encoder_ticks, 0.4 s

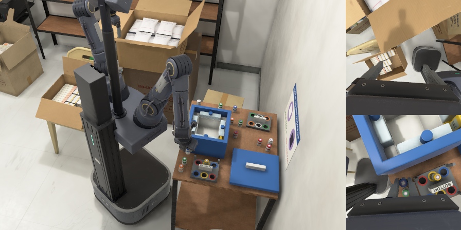R joints 76 7 -28 135 44 38 -157, 86 -430 84, 34 8 -94, 26 -97 0, 22. L joints 28 -2 -4 98 -18 74 -29, 310 455 292, 0 0 -100, 0 -100 0, 110. Torso joints 512. Base. Camera -754 -1111 1436, 51 48 -72, 71 -71 2
2914,2125,1734,3579,2553,2483,263,22,2371,2020,2005,3167,1846,2888,1721,110,512,0,0,2048

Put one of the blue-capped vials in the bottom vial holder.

2882,1899,1751,3533,2282,2640,579,15,2371,2020,2005,3167,1846,2889,1721,110,512,0,0,2048
